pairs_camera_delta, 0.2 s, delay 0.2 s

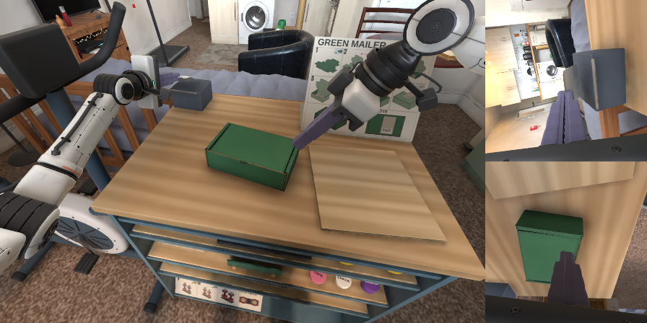R 122 -42 462, -45 49 75, -40 63 -66, 0. L -217 -273 699, 25 -45 86, -7 88 47, 0. Base. Head 5 44. Camera 430, 0 -72 -69

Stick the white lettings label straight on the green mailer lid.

R: grip=+1 | L: position x=-1 y=-4 z=-8 rotation rx=-0.1 ry=+0.0 rz=+0.1 grip=-1 | base forward=+0 left=+0 turn_left=+0.0
